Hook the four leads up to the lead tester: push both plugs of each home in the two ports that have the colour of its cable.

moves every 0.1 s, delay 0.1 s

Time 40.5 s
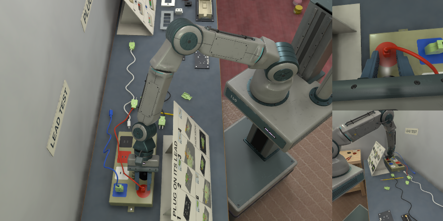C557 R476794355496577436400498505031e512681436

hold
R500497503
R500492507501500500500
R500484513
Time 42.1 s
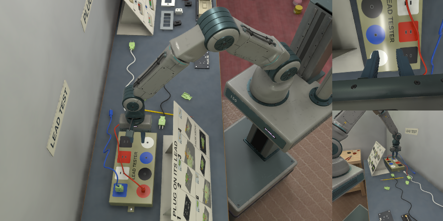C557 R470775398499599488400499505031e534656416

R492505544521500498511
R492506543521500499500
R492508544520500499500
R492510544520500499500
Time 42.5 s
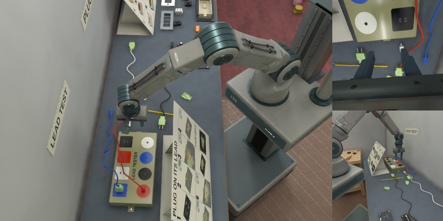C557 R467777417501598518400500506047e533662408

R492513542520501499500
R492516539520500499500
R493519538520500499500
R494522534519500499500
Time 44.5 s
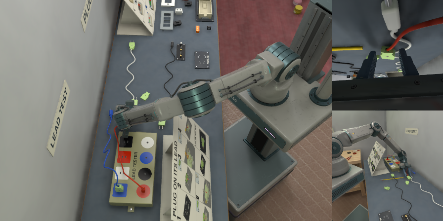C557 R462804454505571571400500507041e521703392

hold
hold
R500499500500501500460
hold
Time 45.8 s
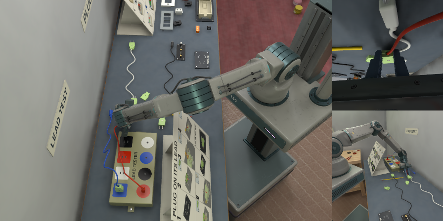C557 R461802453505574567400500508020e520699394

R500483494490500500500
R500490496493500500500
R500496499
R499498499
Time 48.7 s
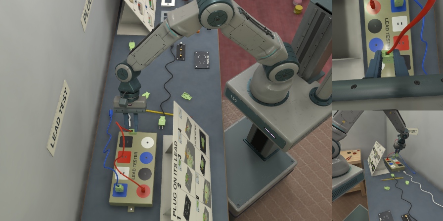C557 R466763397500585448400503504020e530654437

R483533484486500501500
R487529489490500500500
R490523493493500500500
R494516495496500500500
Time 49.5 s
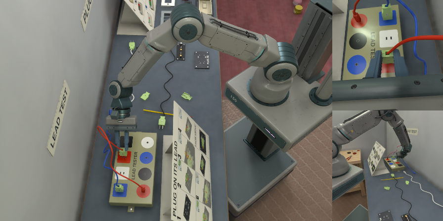C557 R456782389500570429400503503020e514676446

hold
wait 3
R500502501497501501500
R500504502495501502500
R500506503496500501500
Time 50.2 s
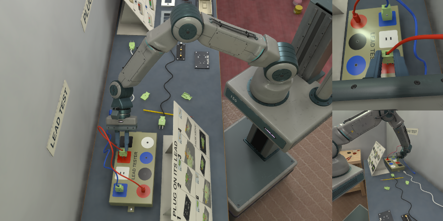C557 R456782389499568427400502504020e514677447

R499505501498500500500
R500506500
R501507499
hold
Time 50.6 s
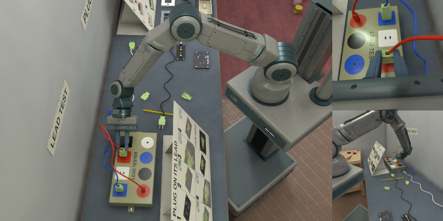C557 R456783390498566425400501504020e513679449

hold
R501502498
R501498498
R501499498
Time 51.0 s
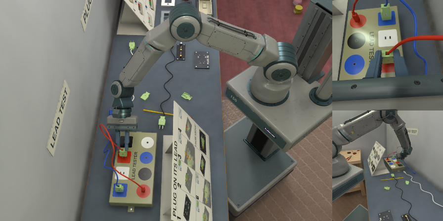C557 R456783389498566425400502504020e513679450

R500501499
R500505500
R500506500
R500506500
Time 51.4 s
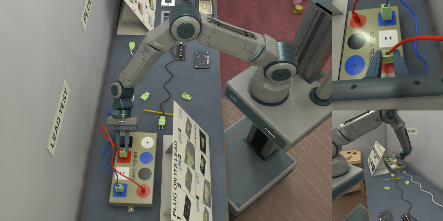C557 R456784389498566425400501504020e513679449

hold
hold
hold
R501506500
R501511500500500501500
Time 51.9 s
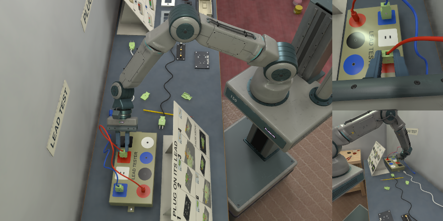C557 R456785389498566425400501504020e512680449

R501514500501500500500
R500514499502500499500
R500515499504500500500
R500518498
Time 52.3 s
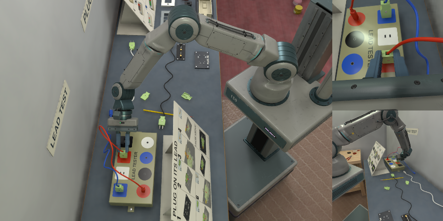C557 R456786389498565424400501504020e512682450

R500519499504500499500
R500520498
hold
R501515499
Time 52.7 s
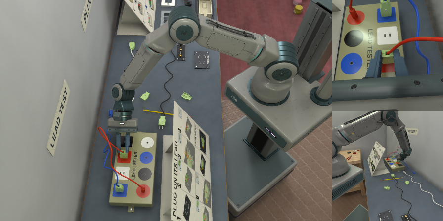C557 R456788389498566425400501504020e511682450

R501510499502500499500
R501505500501500500500
R501501500
R501499500500500499500
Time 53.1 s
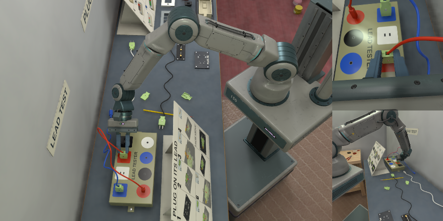C557 R456788389497566425400500504020e512682450

R501498500
R500498501
hold
hold
R500498501500500500519
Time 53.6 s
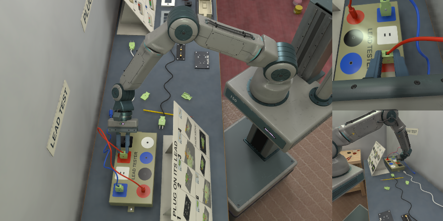C557 R456788389498566425400501504020e512682450

hold
hold
hold
R501499502
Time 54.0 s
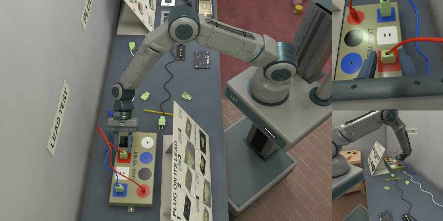C557 R456787389497566425400500504039e512681450

R501496505e502496498
R501491510
R501484515500501499500
R500484515
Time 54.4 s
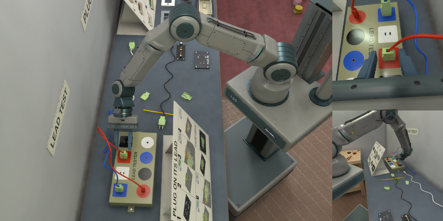C557 R457784392498566425400501504039e513680450

R501492508
hold
hold
R500500500
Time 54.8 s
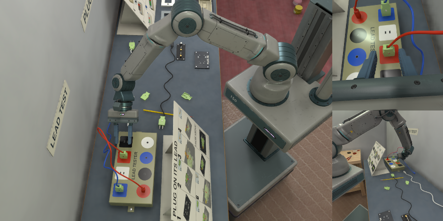C557 R457781395497566425400501505039e515676452

R501495504500501498500
R502488511500504495500
R504485515499508491500
R506487513499511489500
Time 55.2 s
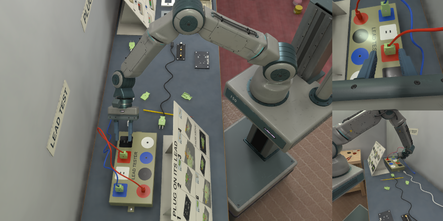C557 R458778398498566425401507509039e516674453

R507492510500512487500
R508494509500512486500
R509495509499512486500
R508496510499512486500
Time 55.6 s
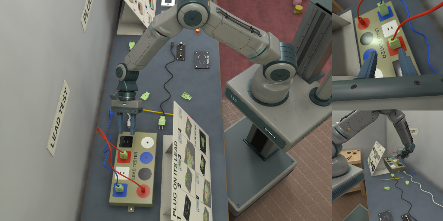C557 R461774403497566425407526526039e519669454

R509497510499513486500
R509497510499513486500
R509498510499512486500
R508499510499512486500
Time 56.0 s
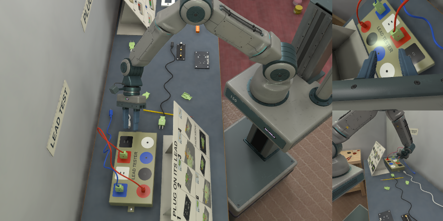C557 R465773407496565424421544543039e521666455

R508499510499512486500
R509499511499513486500
R510499510499513486500
R509500510499512486500
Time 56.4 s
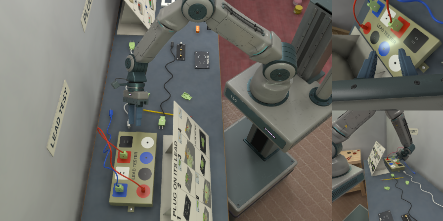C557 R469772412495565424442560555039e523664455

R509500510499512486500
R508500510499512486500
R509501510499512486500
R509502511499512486500
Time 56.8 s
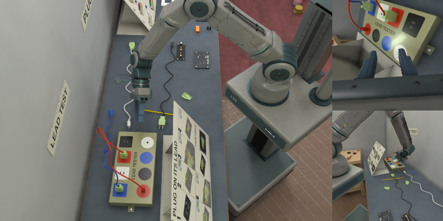C557 R472772416495565424467571563039e524662456

R509502510499512486500
R509502510499513486500
R509502510499513486504
R509502510499512486500
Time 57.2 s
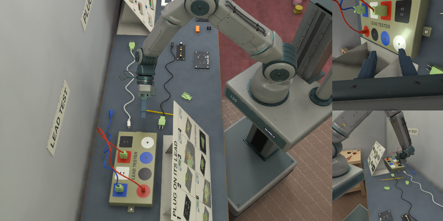C557 R476773421494565424495576565039e525661457

R508503510499512486504
R508504510499512486500
R509504509499512486500
R509504509498512486500
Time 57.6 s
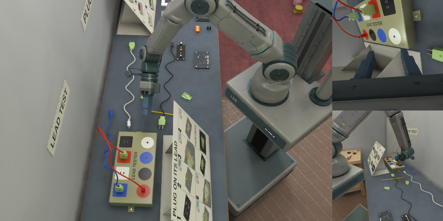C557 R480775425494565424523575562047e526660458

R508504510498513486500
R508505510499513486500
R508505509499512486500e498501498
R508506509499512486500
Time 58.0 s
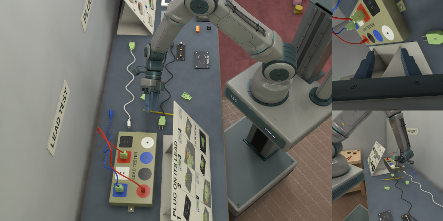C557 R484777429493565424549569554047e526661459

R508507509498512486500
R508507509498512486500
R508507509499512486500
R507507508499512486500
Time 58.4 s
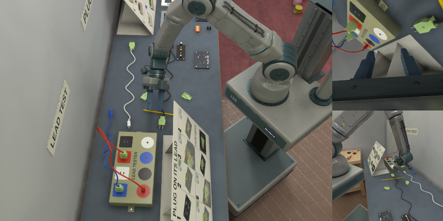C557 R487779433492564424571557541047e525662459

R507508508498513486500
R507509508498513486500
R507510507498512486500
R506510507499512486500
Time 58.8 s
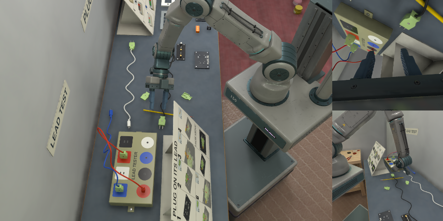C557 R490783436491564424588541524047e523664460

R505510507499512486500
R505511506498512487500
R505513505498513487500
R504514505498512486500
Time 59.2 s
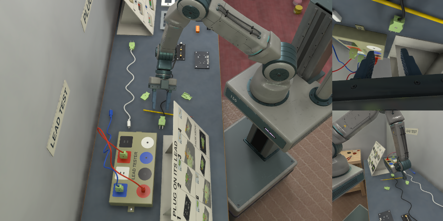C557 R492788439490564424597522506047e521668462

R504515505499511487500
R503516504499510489500
R503515503499507492500
R502511502499504495500
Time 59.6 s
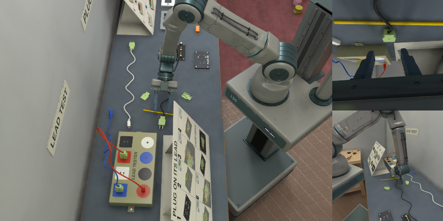C557 R494794441490564424599504490047e518673463

R502506501
R501502501500501499500
hold
R500500500
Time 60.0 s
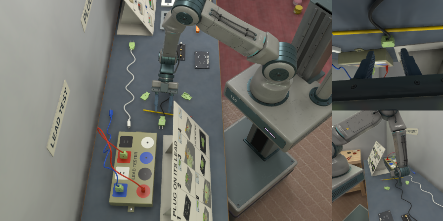C557 R495797441490564424599500487047e517676464

hold
R500502498500500500497
R500505496
R500508494500500500497
R500511492
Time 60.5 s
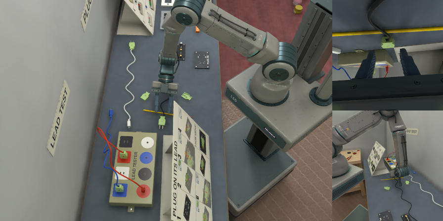C557 R495798441490564424599500487044e516676464

R500513493501499500500
R500512496
R499509499
R499506500
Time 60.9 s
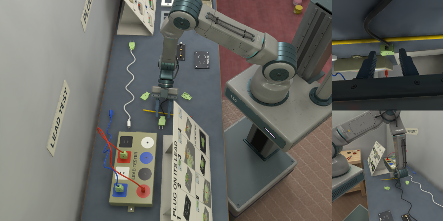C557 R495803438491564424599500488041e514680463

R500504500
hold
hold
R500500500500500500460
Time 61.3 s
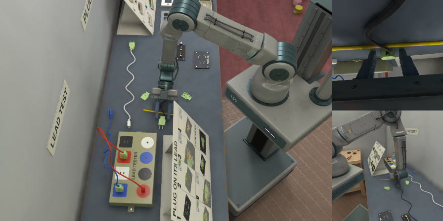C557 R494805438491564424599500488041e513682464

hold
hold
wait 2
R501499500
R500497500
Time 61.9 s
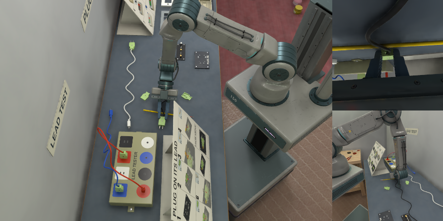C557 R494805438491564424599500488020e513682464

R499492499
R499487498
R498481497
R497477497
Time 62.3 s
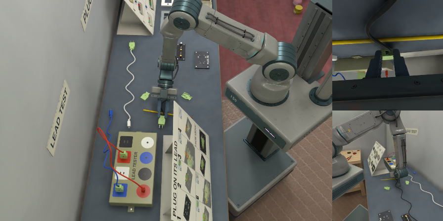C557 R494802437491565424599500488020e515679463

R497481498
R498488499
R499494499499500500500
hold
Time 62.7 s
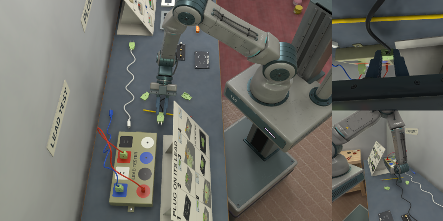C557 R493794437491565424599500488020e518673461

hold
hold
R499499501500499502500
R497498501501497504500
R495495500502494506500
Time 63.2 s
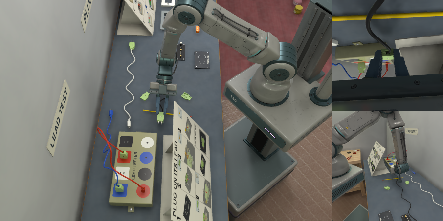C557 R493793437490564424599501489020e518672461

R493493500502492509500
R492492501502490512500
R491492501502488513500
R490491501503487514500
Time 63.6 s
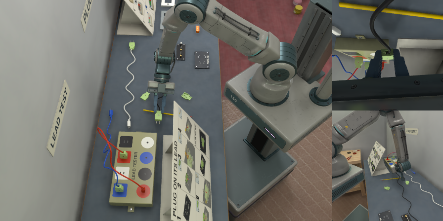C557 R490791437491565425599514500020e519670461

R490491500503487514500
R490491500502488514500
R490491501502488514500
R490491501503487514500
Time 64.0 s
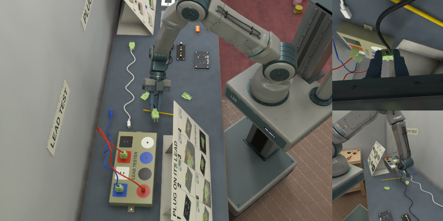C557 R486787437491566425592534519020e521668460

R490491501503487513500e502496495
R489491500503487513500
R489491500502487514500
R490490500502487514500
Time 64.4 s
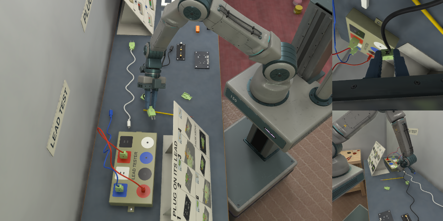C557 R481783438492568427578550538020e522666459

R490491501502487513500
R490491499502487513500
R490491499502487513500
R490491499502487513500
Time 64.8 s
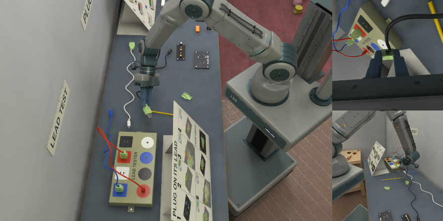C557 R477779438493568427557563553020e523665459

R489491499503487514500
R489491499503487514500
R490491498502487513500
R490492498502487513500
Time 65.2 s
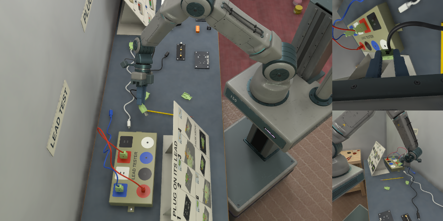C557 R472775437493570429532569565020e524663459

R489492497502487513500
R490492497502487513500
R491493496502487512500
R494496497501492508500
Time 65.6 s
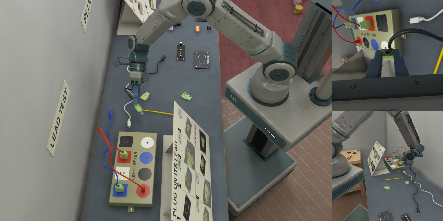C557 R468772436494571430504571571020e524663459

hold
hold
hold
hold
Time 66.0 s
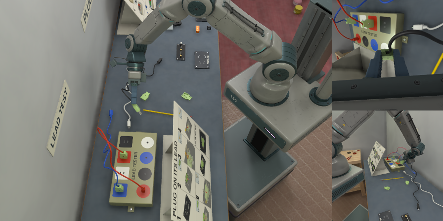C557 R466771435494571430494570571020e524663459

hold
hold
R496497498501494505500
R491494495502488511500
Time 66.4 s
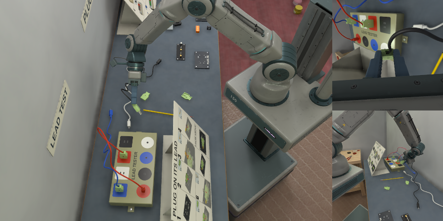C557 R466771435494571430494570571020e524663459

R490494492502486513500
R491495491502486513500
R492496491502487513500
R493498490502487513500
